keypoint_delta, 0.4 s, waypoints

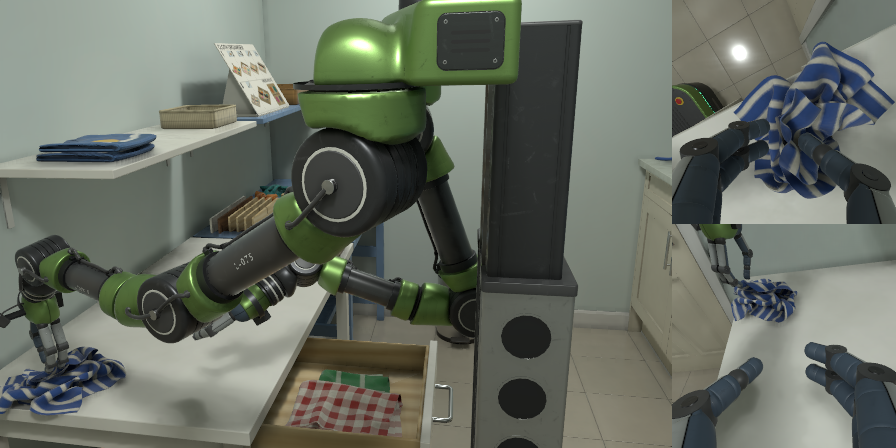R -275 519 1079, -83 53 19, 22 0 98, 40, tips 0 -29 146, 12 28 147, -12 28 147. L -582 561 1041, 0 100 0, -73 0 68, 27, tips 0 22 146, 12 -22 147, -12 -22 147. Base. Camera 1451, -1 28 96, 100 3 0

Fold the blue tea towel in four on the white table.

R499500500501501496502500505t500500500i500500500m500500500 L500514499503500497497500503t500500500i500499500m500499500 B500500500
